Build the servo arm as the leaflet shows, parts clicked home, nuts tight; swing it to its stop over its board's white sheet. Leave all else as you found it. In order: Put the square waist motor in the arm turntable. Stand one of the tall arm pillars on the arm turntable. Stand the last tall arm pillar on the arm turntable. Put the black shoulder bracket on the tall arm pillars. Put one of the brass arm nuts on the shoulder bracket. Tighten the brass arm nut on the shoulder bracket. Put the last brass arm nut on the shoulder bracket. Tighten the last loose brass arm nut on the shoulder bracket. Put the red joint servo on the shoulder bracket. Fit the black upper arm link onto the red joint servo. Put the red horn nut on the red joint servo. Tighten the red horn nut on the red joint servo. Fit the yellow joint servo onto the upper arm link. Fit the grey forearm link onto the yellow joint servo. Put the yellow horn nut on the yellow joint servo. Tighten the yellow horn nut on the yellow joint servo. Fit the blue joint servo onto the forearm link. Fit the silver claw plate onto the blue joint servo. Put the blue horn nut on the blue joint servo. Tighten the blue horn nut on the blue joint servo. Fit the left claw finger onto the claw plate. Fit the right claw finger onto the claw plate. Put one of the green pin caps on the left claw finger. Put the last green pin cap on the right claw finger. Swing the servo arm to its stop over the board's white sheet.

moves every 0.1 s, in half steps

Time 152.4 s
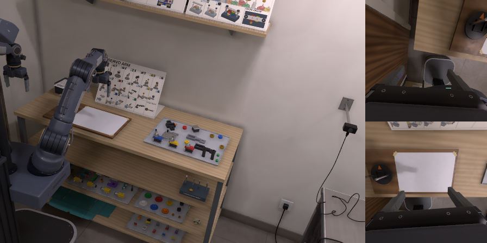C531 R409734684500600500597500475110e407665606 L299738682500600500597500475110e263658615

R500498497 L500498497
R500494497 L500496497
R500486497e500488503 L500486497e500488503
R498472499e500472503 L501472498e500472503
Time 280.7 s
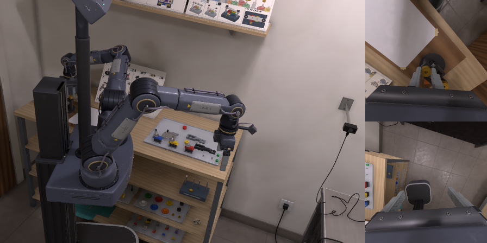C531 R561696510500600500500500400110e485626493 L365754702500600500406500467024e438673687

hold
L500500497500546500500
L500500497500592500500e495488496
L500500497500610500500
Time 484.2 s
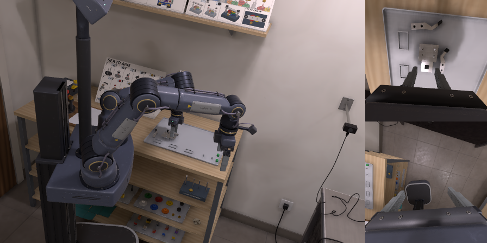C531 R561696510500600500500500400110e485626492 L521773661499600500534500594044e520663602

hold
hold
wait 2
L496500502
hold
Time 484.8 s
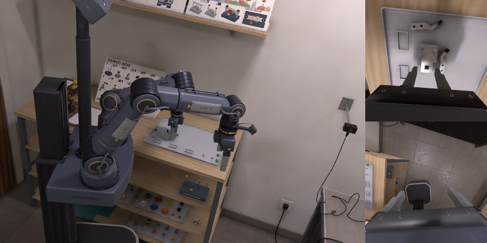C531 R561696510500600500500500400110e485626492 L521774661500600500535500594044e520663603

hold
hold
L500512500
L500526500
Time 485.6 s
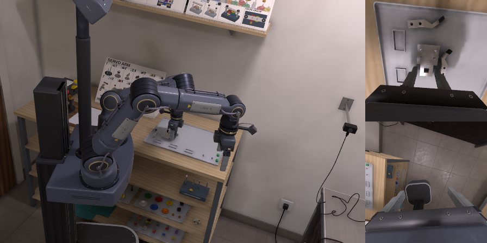C531 R561696510500600500500500400110e485626492 L522779661500600500535500594044e521666604

L497498500500500500476
hold
hold
hold
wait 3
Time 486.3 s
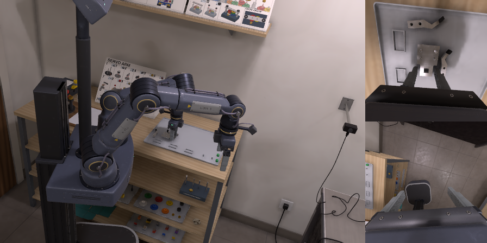C531 R561696510500600500500500400110e485626492 L521779661499600500535500594043e521666604

hold
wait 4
L498496499
L497488500
L489468504500504500500
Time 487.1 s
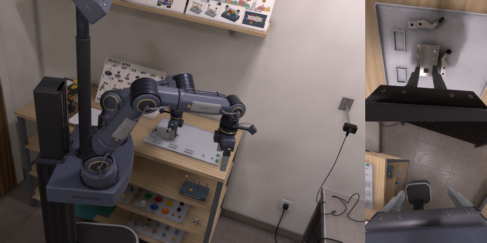C531 R561696510500600500500500400110e485626492 L521778661499600500535500594032e521665604

L476452512500508500500e486470499
L449454527500516500500e484466521
L424464543500522500500e482464547
L411470550500526500500e479466564
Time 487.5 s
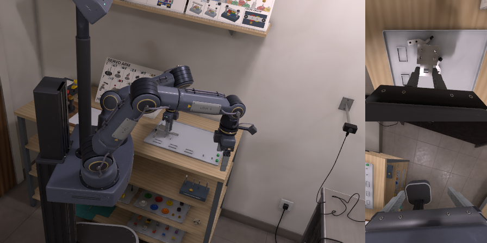C531 R561696510500600500500500400110e485626492 L511769667500600500545500589032e517657609

L407470552500528500500e473468568
L404468553500530500500e469470570
L404468553500528500500e467474570
L406468551500528500500
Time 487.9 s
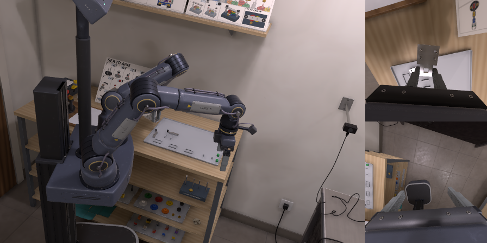C531 R561696510500600500500500400110e485626492 L494763677500600500561500579032e510650625

L408470551500528500500
L404468553502530501500
L404468553502530501500
L406468551499528502500e455490559
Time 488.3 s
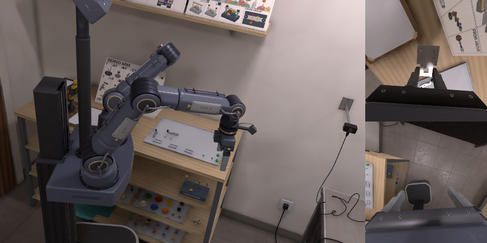C531 R561696510500600500500500400110e485626492 L473756689501600500577499564032e499644640

L407468552499528502500e455496556
L408470551502528501500e451494554
L406468551502528501500e446496554
L404468553500528500500e445500551
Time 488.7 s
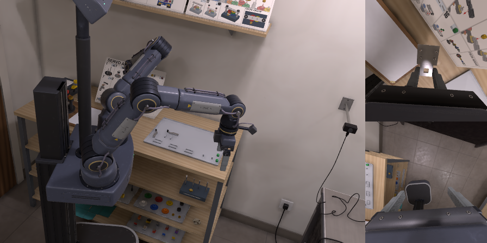C531 R561696510500600500500500400110e485626492 L451749702500600500590500543032e488643653

L408470551500528500500e447506550
L407468549503528500500e445508549
L407468549503528500500e446512547
L407468549500528500500
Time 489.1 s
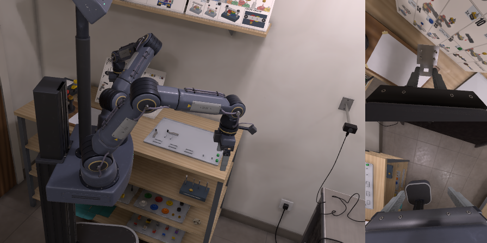C531 R561696510500600500500500400110e485626492 L431742714500600500597500523032e476645664

L408468551500528500500
L408470551502528501500
L406468551502528501500
L403468551500528500500e432538546
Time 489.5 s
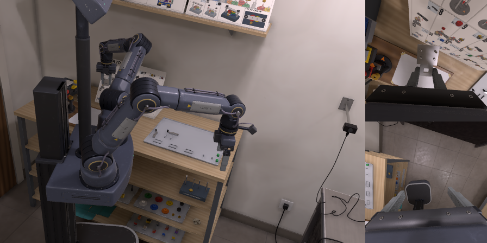C531 R561696510500600500500500400110e485626492 L410736725500600500600500501032e463651674

L407468549501528498500e430542542
L407470549503528500500
L408470551503528500500
L410470549502528501500
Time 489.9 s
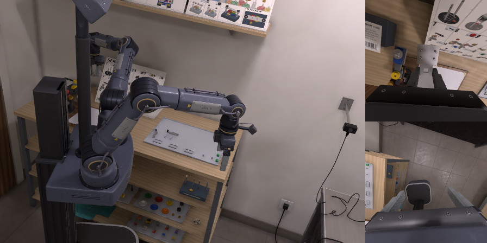C531 R561696510500600500500500400110e485626493 L391729737500600500598500480032e445660682

L411474548502526501500
L428492538503520500500
L445510529503516500500
L471516515502510501500
